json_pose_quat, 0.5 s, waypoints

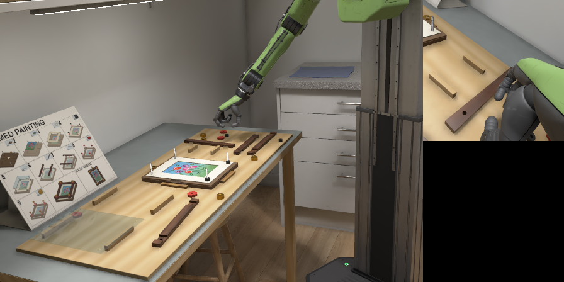R 261 -517 77, 16 14 -98, 70 -71 1, 15, tips 17 26 107, 18 68 108, 6 44 74, -10 40 66. Base. Camera 1443 1051 648, -55 -78 -30, -80 59 -7
{"arm": {"position": [0.261, -0.517, 0.077], "rotation": [0.036, -0.919, -0.380, -0.100], "gripper": 0.015, "thumb": [0.017, 0.026, 0.107], "index": [0.018, 0.068, 0.108], "middle": [0.006, 0.044, 0.074], "ring": [-0.010, 0.040, 0.066]}, "base": [0.000, 0.000, 0.000]}

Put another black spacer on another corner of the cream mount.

{"arm": {"position": [0.198, -0.601, 0.066], "rotation": [0.032, -0.932, -0.348, -0.094], "gripper": 0.016, "index": [0.018, 0.069, 0.108]}}
